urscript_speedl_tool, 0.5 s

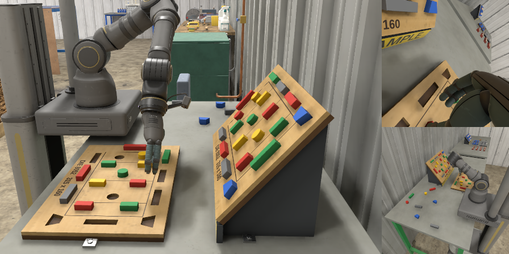R -88 359 738, -11 99 2, 1 2 -100, 36, tips 12 15 105, 18 63 106, 3 63 105. Base. Camera 433, 0 34 94, 100 1 0

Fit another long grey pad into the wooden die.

speedl(in_tool([0.086, -0.231, -0.004, -0.01, 0.03, -0.05]), a=5)
rq_move(139)
set_thumb([0.000, 0.000, 0.000])
set_index([0.000, 0.000, 0.000])
set_middle([0.000, 0.000, 0.000])
set_base([0.000, 0.000, 0.000])
